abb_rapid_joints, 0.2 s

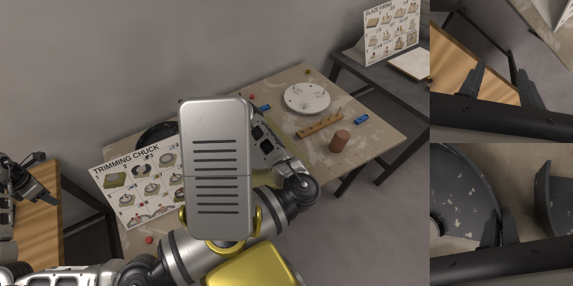R joints 95 7 -126 47 -68 45 16, 664 -81 35, 38 14 -91, 35 -94 0, 6. L joints 116 68 -97 78 -84 109 -51, 438 466 251, 0 0 -100, -87 -49 0, 48. Torso joints 277. Base. Camera -103 25 895, 57 -17 -80, -43 -89 -12
T_ROB_R: MoveAbsJ [94.7,7.1,-126.2,47.4,-68.2,44.9,16.5], vmax, fine, tool0;
T_ROB_R: g_MoveTo 6.0;
T_ROB_L: MoveAbsJ [116.1,68.4,-97.2,77.7,-84.2,108.6,-50.8], vmax, fine, tool0;
T_ROB_L: g_MoveTo 48.0;
Set_torso [277.2];
Set_base [0.0,0.0,0.0];

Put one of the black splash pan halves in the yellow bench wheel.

T_ROB_R: MoveAbsJ [98.7,8.4,-125.4,50.1,-67.7,47.5,17.1], vmax, fine, tool0;
T_ROB_R: g_MoveTo 0.3;
T_ROB_L: MoveAbsJ [116.2,68.5,-97.2,77.8,-84.2,108.7,-50.7], vmax, fine, tool0;
Set_base [-0.1,0.0,0.0];
